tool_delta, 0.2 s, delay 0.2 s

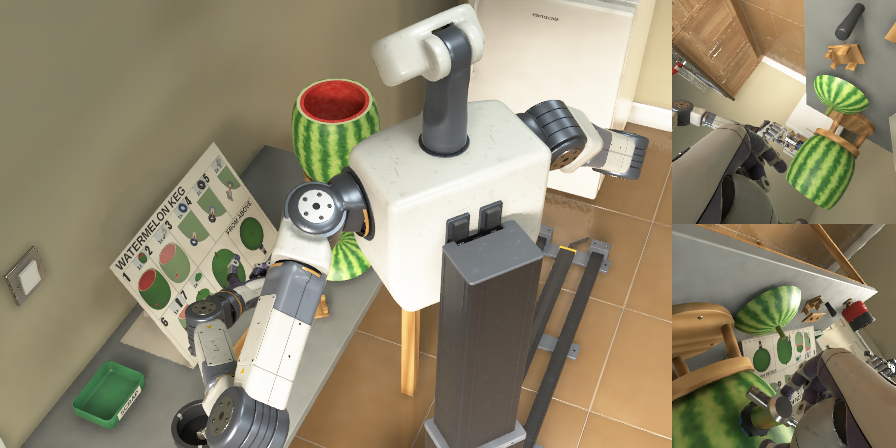R 92 1392 1624, -93 -1 35, -30 55 -78, 28, tips 15 17 124, 15 78 125, 6 43 74, -10 40 66, -21 38 60. L -228 1320 1224, -12 1 99, -88 -47 -10, 32, tips 15 -14 124, 15 -79 125, 6 -44 74, -10 -41 65, -22 -39 60. Base. Camera 1593, -3 70 71, 100 5 0

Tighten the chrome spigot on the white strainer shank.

R504505500500500501493t500503500i500496500m500499500r499500500l500501500 L500500500500500500501t500500500i500500500m500500500r500500499l500500500 B500500500
